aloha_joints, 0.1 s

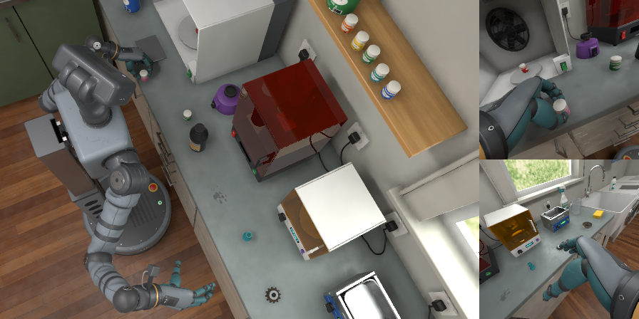R joints -47 29 117 112 -83 97 -148, 119 -502 1126, 61 35 -71, 50 -86 1, 96, tips 15 -12 123, 21 106 124, 4 106 125, -13 107 122, -28 104 102. L joints -34 14 50 131 75 -74 -20, 273 292 904, 17 -37 -91, -98 1 -19, 25, tips 15 -26 124, 23 -65 125, 7 -67 126, -10 -40 59, -21 -40 53. Torso joints 761. Camera 51 -564 2347, 26 25 -93, 88 -45 13
[-0.601, 0.236, 0.864, 2.278, 1.301, -1.298, -0.341, 0.26, 0.015, -0.026, 0.124, 0.023, -0.065, 0.125, 0.007, -0.067, 0.126, -0.010, -0.040, 0.059, -0.021, -0.040, 0.053, -0.828, 0.509, 2.045, 1.950, -1.454, 1.694, -2.587, 1.00, 0.015, -0.012, 0.123, 0.021, 0.106, 0.124, 0.004, 0.106, 0.125, -0.013, 0.107, 0.122, -0.028, 0.104, 0.102, 0.761]

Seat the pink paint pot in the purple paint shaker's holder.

[-0.591, 0.277, 0.889, 2.335, 1.310, -1.331, -0.249, 0.11, 0.016, -0.037, 0.121, 0.023, -0.061, 0.124, 0.006, -0.060, 0.124, -0.010, -0.041, 0.057, -0.021, -0.041, 0.052, -0.828, 0.509, 2.045, 1.950, -1.454, 1.694, -2.587, 1.00, 0.015, -0.012, 0.123, 0.021, 0.106, 0.124, 0.004, 0.106, 0.125, -0.013, 0.107, 0.122, -0.028, 0.104, 0.102, 0.761]
